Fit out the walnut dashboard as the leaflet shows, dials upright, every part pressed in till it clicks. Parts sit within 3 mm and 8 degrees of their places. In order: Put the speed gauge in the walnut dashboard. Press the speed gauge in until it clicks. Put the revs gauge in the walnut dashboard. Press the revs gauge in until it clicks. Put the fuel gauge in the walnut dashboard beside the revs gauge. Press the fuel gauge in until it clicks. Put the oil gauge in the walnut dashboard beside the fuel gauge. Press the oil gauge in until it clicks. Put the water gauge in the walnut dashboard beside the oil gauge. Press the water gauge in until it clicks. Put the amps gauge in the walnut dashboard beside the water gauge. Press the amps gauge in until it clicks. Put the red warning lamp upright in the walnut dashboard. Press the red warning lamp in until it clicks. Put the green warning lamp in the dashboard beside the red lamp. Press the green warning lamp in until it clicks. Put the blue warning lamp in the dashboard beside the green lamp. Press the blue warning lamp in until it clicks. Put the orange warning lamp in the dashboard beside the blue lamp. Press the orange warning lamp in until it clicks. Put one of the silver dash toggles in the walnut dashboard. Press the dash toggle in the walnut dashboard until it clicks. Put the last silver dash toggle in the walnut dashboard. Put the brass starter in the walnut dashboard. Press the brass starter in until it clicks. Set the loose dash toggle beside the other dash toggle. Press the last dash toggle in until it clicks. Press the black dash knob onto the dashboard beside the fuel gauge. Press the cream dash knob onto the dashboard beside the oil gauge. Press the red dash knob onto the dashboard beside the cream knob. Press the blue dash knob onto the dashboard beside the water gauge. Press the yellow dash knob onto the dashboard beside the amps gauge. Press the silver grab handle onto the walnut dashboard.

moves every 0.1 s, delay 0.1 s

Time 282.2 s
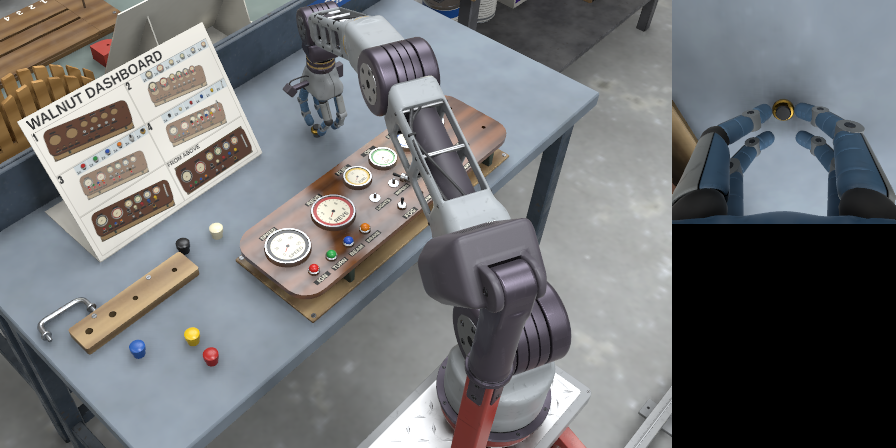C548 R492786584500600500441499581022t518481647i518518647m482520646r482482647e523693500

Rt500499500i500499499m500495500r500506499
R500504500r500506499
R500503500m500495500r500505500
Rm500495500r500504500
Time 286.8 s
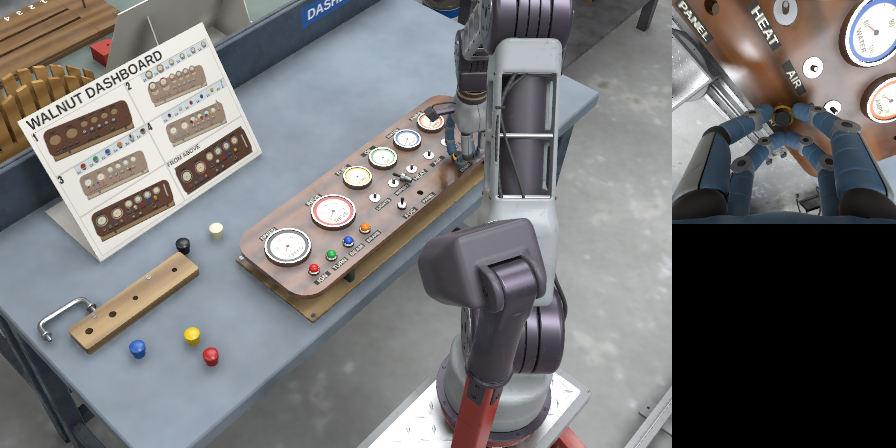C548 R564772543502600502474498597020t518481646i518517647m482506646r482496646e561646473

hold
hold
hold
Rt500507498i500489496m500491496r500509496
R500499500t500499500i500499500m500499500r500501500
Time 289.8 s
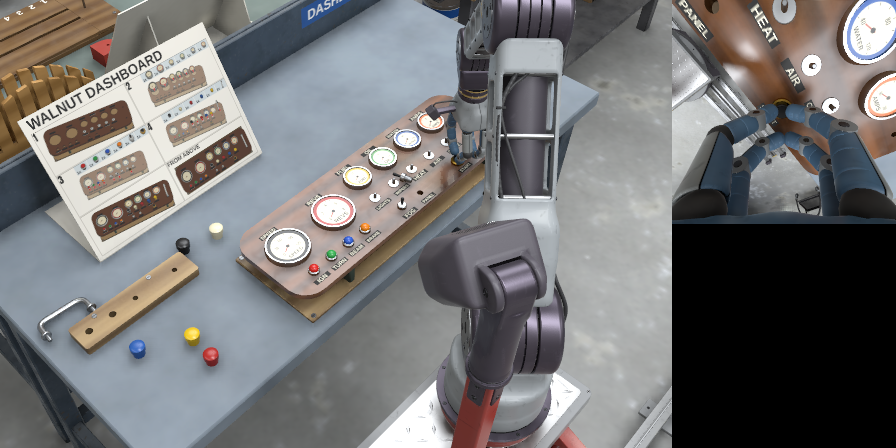C548 R565771543501600503474498597008t518486645i518510643m482506645r482493645e561645472

R486485489501513499500t500503500i500499501m500500499r500501500
R472480481502523499500t500499501i500501501m500505501r500496501
R462482475502532500500t500496502i500505503m500507502r500493502
R457489471502536501500i500505502m500506502
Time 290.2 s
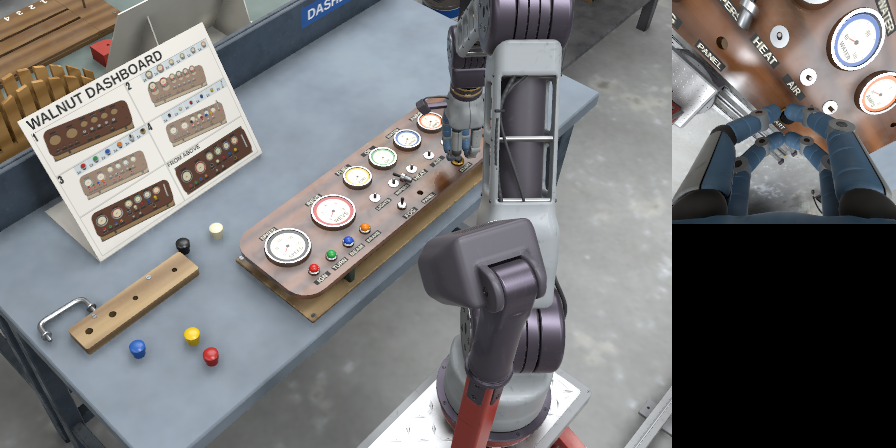C548 R556765537503600504500496600006t518489645i518510645m482509645r482492645e556639463

R459496472502535502500m500504501
R469503480502527502500
R481507488501517501500r500499500
R491506494500508501500
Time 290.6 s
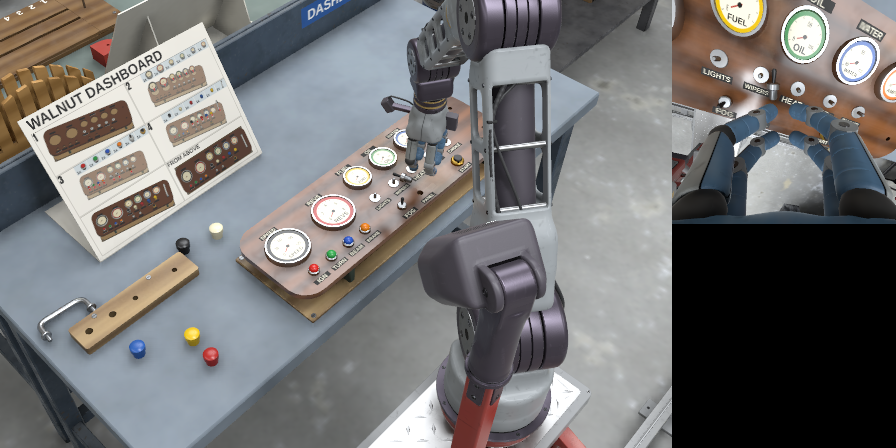C548 R541764527503600506543494590012t518486647i518514646m482514646r482487647e550636457

R496503498
hold
R500500500500500500500
hold
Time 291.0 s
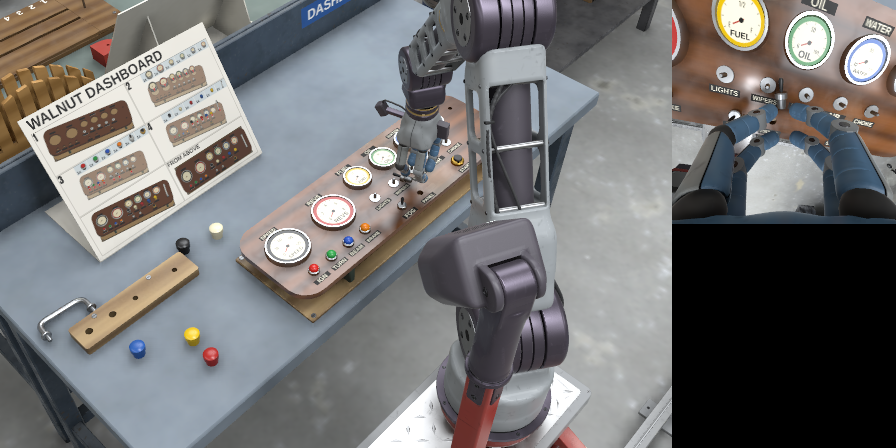C548 R539765526502600506547494588013t518486647i518514646m482514646r482486647e549636457

R500500500
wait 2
R500508499
R501515498500501499500
R501516498
R500513499500500500500
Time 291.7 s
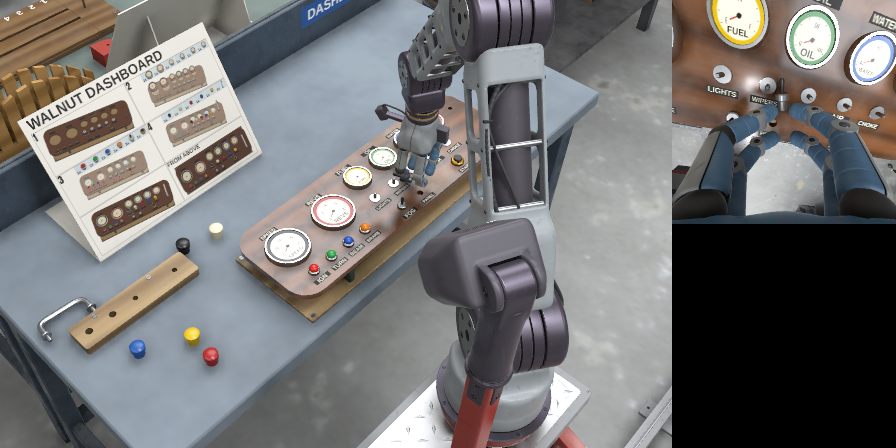C548 R539770525503600505548494588013t518486647i518514646m482514646r482486647e549638460

R500509500
R500505500
R500502500
hold
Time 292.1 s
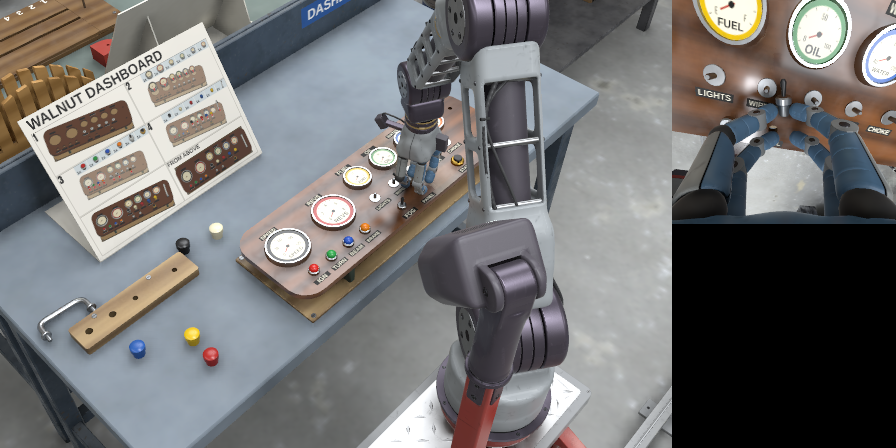C548 R539773525503600505548494588013t518486647i518514646m482514646r482486647e548639462

hold
Rt500502500i500499500m500499500r500502500
Rt500505500i500495500m500496500r500505500
Rt500505500
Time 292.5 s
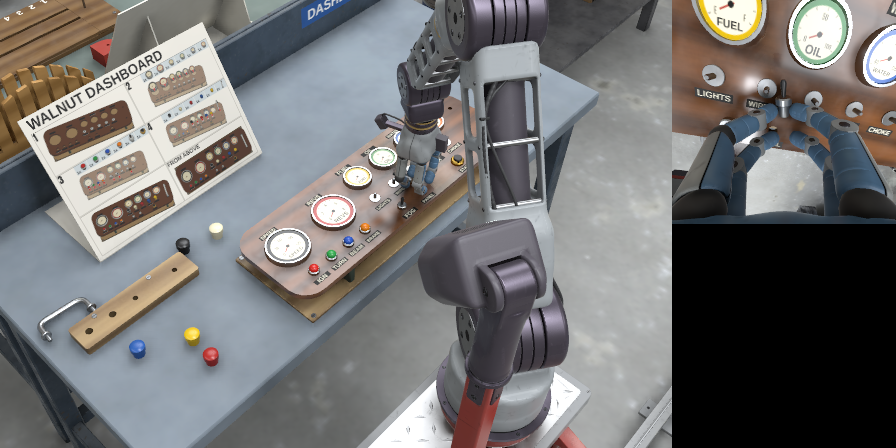C548 R539773525503600505548494588011t518487647i518514646m482514646r482487647e548639462

Rt500501500i500501500m500495500r500505500
Ri500501499m500495500r500505500
Rm500495500r500505500
Rm500495500
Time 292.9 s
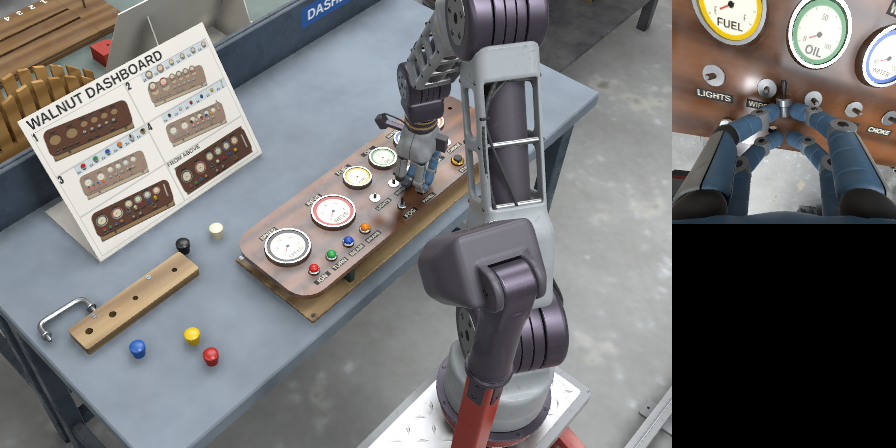C548 R539773525503600506548494588011t518488647i518514647m482508647r482493647e548639462

Rt500505498i500494498m500496498r500505498
Rt500509497i500488496m500491495r500510495
Rt500511495i500484494m500487492r500515492
hold
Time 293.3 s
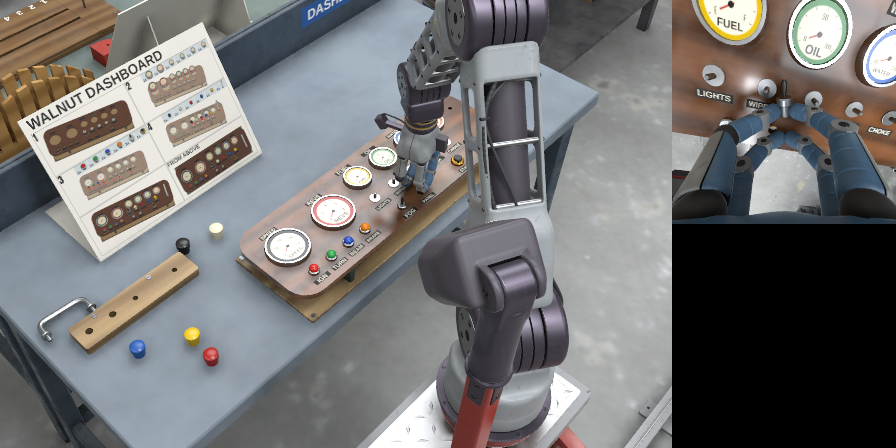C548 R539773525503600505548494588007t518490646i518513646m482506646r482495646e548639462

Rt500510496i500485494m500487494
Rt500510496
hold
hold
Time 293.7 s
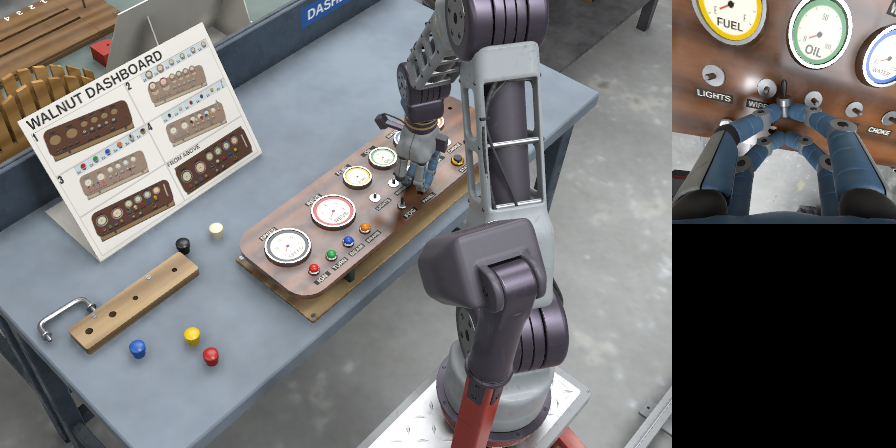C548 R539773525503600505548494588006t518490646i518512646m482506646r482495646e548639462

R507499497500505500500
R516499494500510500500
R523499492500513500500
R525500491500515500500
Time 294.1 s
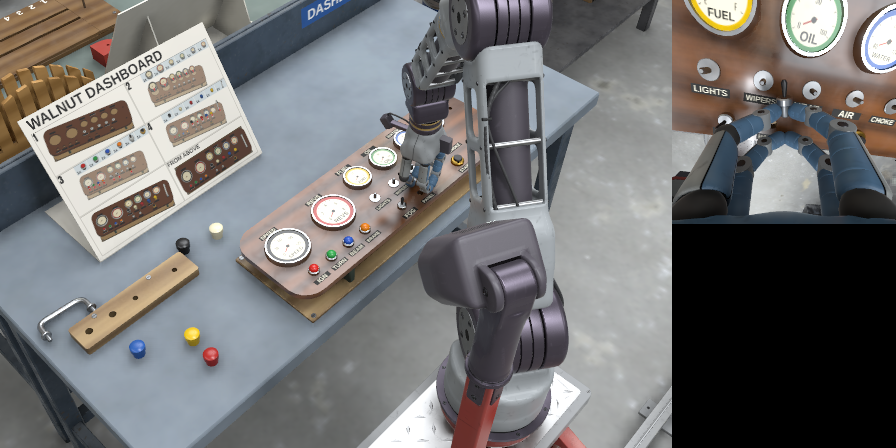C548 R544773524503600505556494583006t518490646i518512646m482506646r482495646e551638460

R522500492500514500500
R516501494500510499500
R509501496500505499500
R503501499500502500500
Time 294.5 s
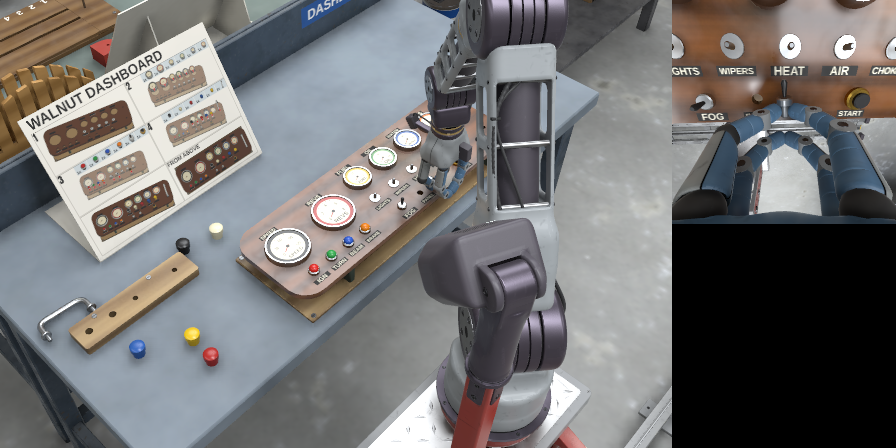C548 R552773520505600505570494572006t518490646i518512646m482506646r482495646e554637459

hold
hold
R500499500t500507497i500488496m500490496r500510495
Rt500503499i500496499m500497499r500504499
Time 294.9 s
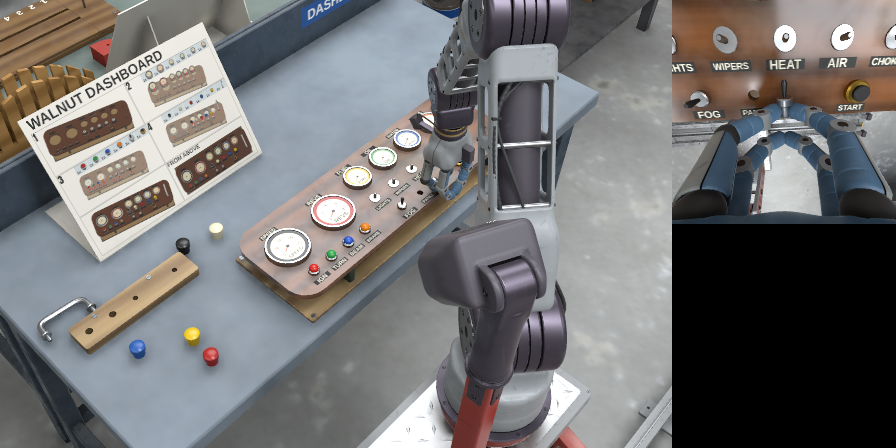C548 R552773520504600505570494571006t518490646i518512646m482506646r482495646e554637459

R500499500t500499500i500501500m500501500r500499500
R500498500
Ri500501499r500499499
Rt500499500m500501500
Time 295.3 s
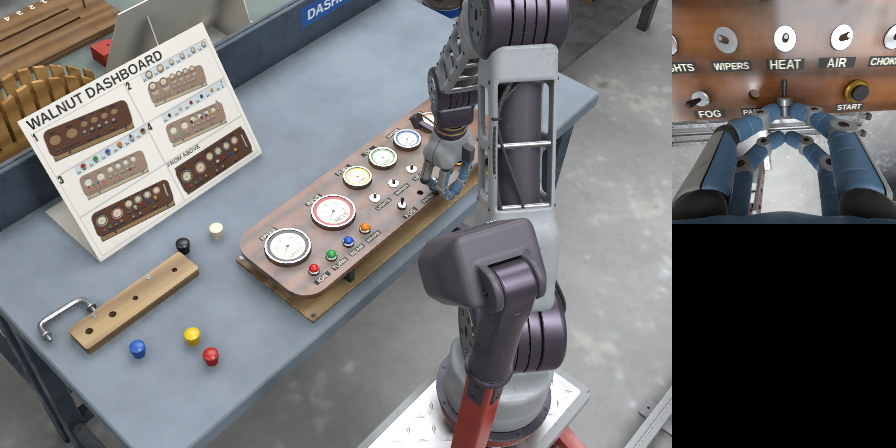C548 R552772520504600504570494571010t518489647i518514647m482508646r482493646e554636459

Rt500497500i500503500m500503500r500497500
Rt500496500i500503500
Rt500498500i500502500m500504500r500496500
Rt500501500i500499500r500496500
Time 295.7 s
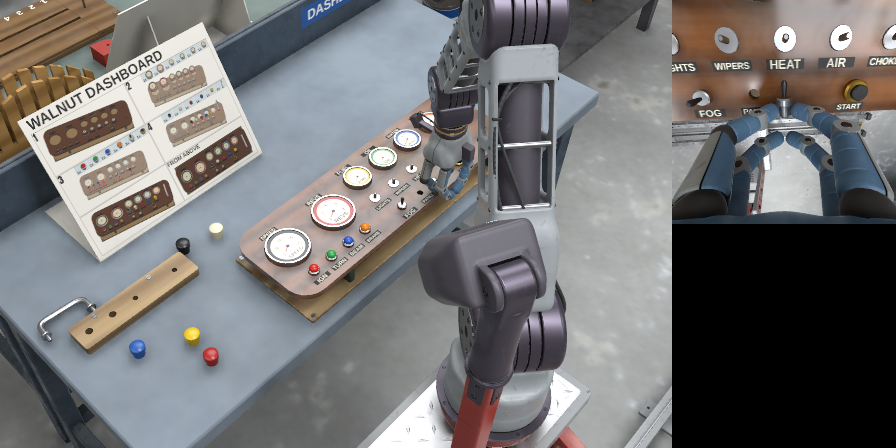C548 R552772520504600504570494571016t518486647i518517646m482510646r482491646e554636459

R497497503t500498500i500502500m500506500r500493500
R494492507499500501500t500495500i500505501m500507501r500491501
R488487512498499501500i500504501
R483485517497499502500i500502500m500504500
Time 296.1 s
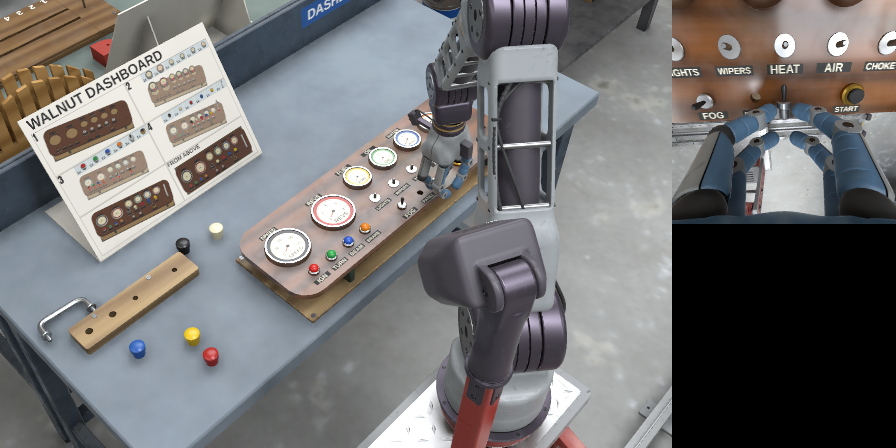C548 R551770522504600503570495571021t518483647i518519647m482517647r482483647e554636459

R483488518497499503500
R488494514i500499500
R492498508499500501500
R496499504
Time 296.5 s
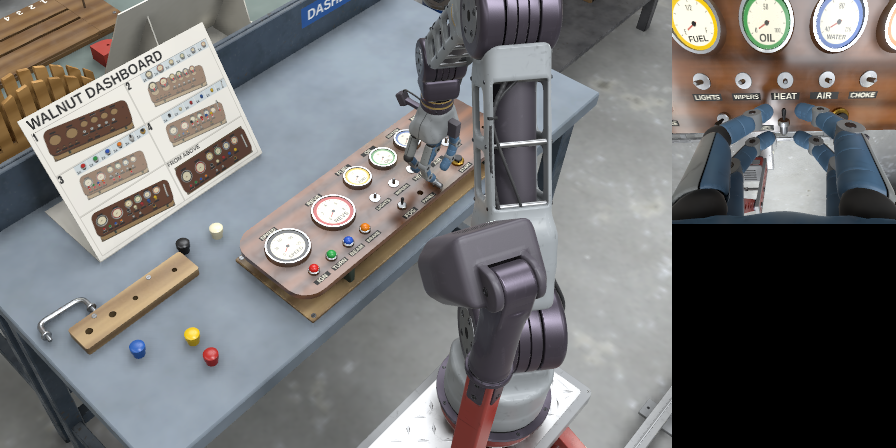C548 R544766529501600500569499572023t518481647i518520647m482519646r482481647e552638461

hold
hold
hold
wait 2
R501508499500501501500
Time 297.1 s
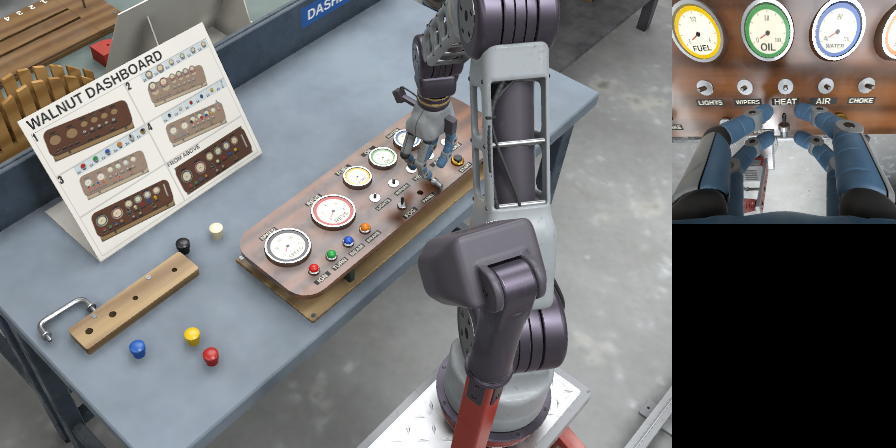C548 R544765530500600500569500572023t518481647i518519647m482519646r482481647e552638461

R501515499500502501500
R500517499500502500500
R500513500
R500509500
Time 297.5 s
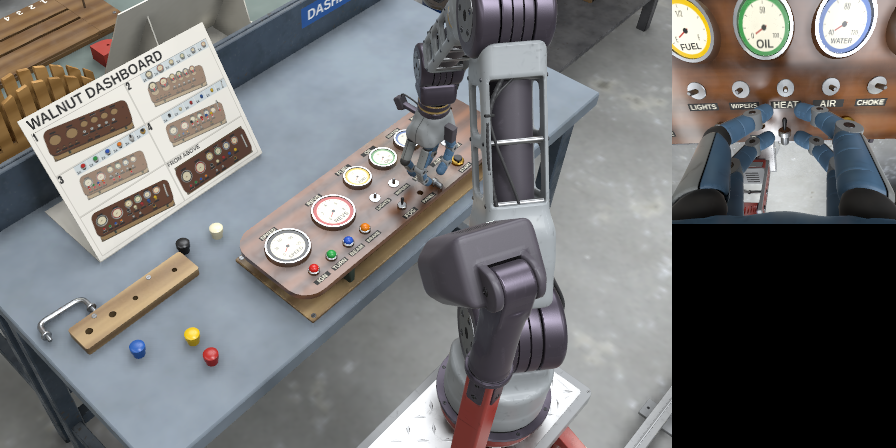C548 R544771529500600500571500570023t518481647i518519647m482519646r482481647e552641465

R500505500
R500502500
hold
hold
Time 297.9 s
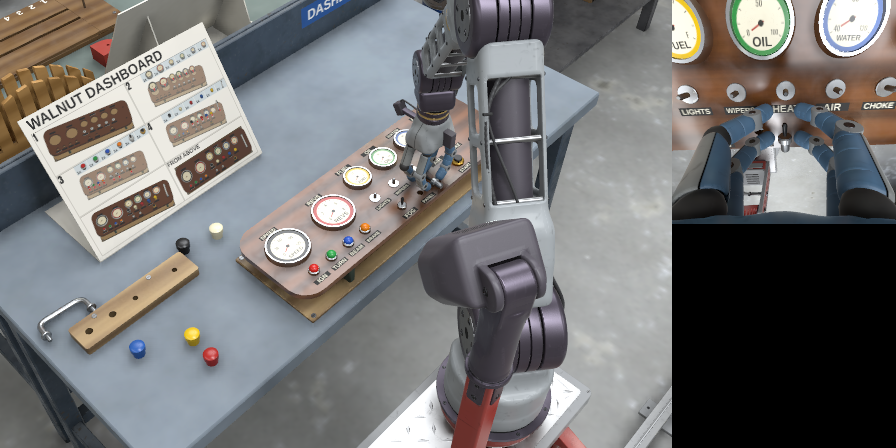C548 R544773529500600500571500570023t518481647i518519647m482519646r482481647e551641466

Rt500503500i500497500m500490500r500509500
Rm500488500r500513499
Rm500488499
Rm500486497r500515496
Rm500484495r500516495
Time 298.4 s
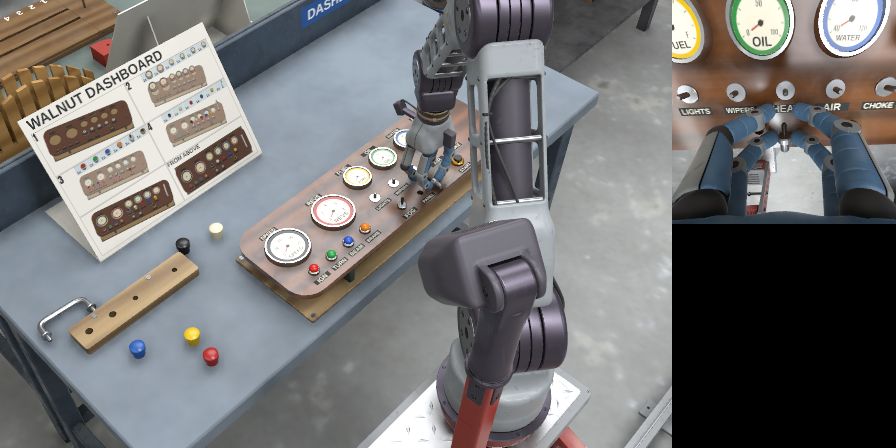C548 R544773529500600500571500570017t518484647i518517647m482515648r482485648e551641466

hold
Rm500484494
hold
hold
R500492500496498503500
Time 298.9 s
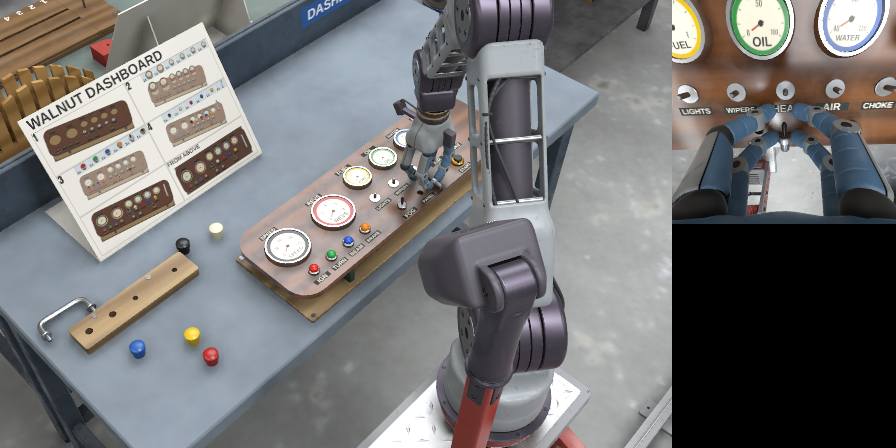C548 R544773529500600500571500570017t518484647i518516647m482515649r482486649e551641466

R499483500490495506500
R499482499483491513500
R498488498479488521500
R499492498480487529500
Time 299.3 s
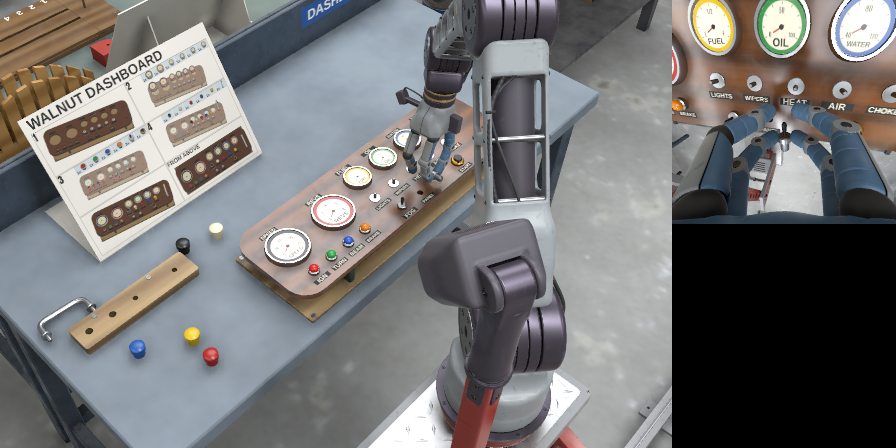C548 R543766528483596477559529576017t518484647i518516647m482515649r482486649e556645471

R499494497485489535500
R500496497492492538500
R501498496498495540500
R502499495505499540500
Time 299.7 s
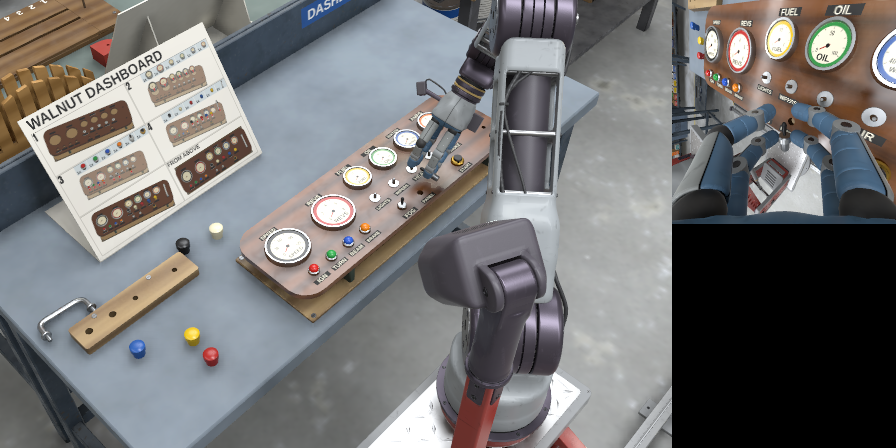C548 R541763526441571461522560576017t518484647i518516647m482515649r482486649e569655482

R503500494510503539500
R503501493515507536500
R503503492519510533500
R503503491523514529500
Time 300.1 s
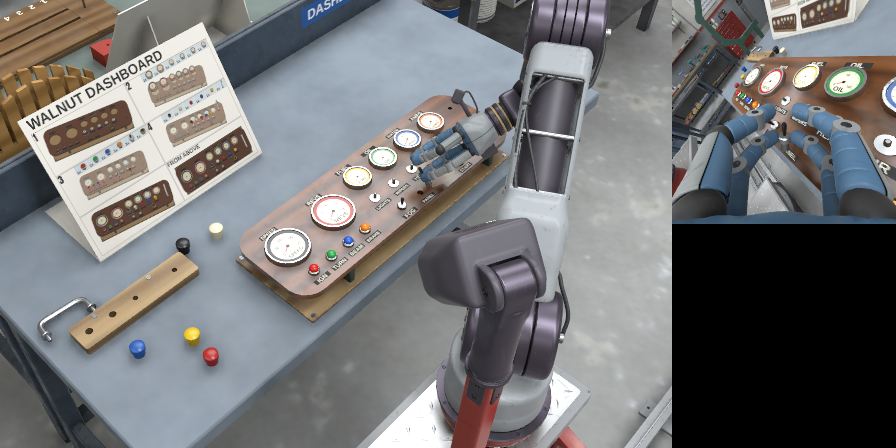C548 R542762524409537479499547588017t518484647i518516647m482515649r482486649e583662486

R502504491526517525500
R501505490527518520500
R500506490526519516500
R500505492520516510500
